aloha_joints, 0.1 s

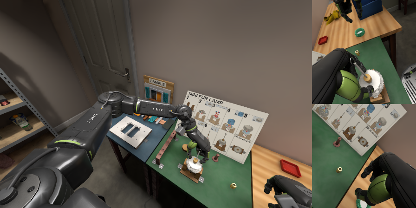R joints 56 79 -66 144 -134 72 -114, 360 -250 167, -1 1 -100, 100 6 -1, 14, tips 15 26 124, 15 67 126, 6 44 74, -10 40 66, -21 39 59. L joints 82 29 -94 94 -66 55 151, 396 -9 139, -28 -1 -96, -3 100 0, 20, tips 15 -23 124, 15 -71 125, 6 -44 74, -10 -40 66, -21 -39 59. Torso joints 449. Base. Camera 99 39 632, 71 36 -61, 46 -89 0
[1.430, 0.507, -1.649, 1.648, -1.151, 0.958, 2.636, 0.21, 0.015, -0.023, 0.124, 0.015, -0.071, 0.125, 0.006, -0.044, 0.074, -0.010, -0.040, 0.066, -0.021, -0.039, 0.059, 0.972, 1.374, -1.149, 2.516, -2.346, 1.260, -1.992, 0.15, 0.015, 0.026, 0.124, 0.015, 0.067, 0.126, 0.006, 0.044, 0.074, -0.010, 0.040, 0.066, -0.021, 0.039, 0.059, 0.449, 0.000, 0.000, 0.000]

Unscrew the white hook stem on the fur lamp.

[1.406, 0.420, -1.607, 1.514, -1.063, 1.140, 2.369, 0.21, 0.015, -0.022, 0.124, 0.016, -0.072, 0.125, 0.006, -0.044, 0.074, -0.010, -0.040, 0.065, -0.021, -0.039, 0.059, 0.972, 1.374, -1.149, 2.515, -2.346, 1.259, -1.992, 0.15, 0.015, 0.026, 0.124, 0.014, 0.068, 0.126, 0.006, 0.044, 0.074, -0.010, 0.040, 0.066, -0.021, 0.039, 0.060, 0.449, 0.000, 0.000, 0.000]
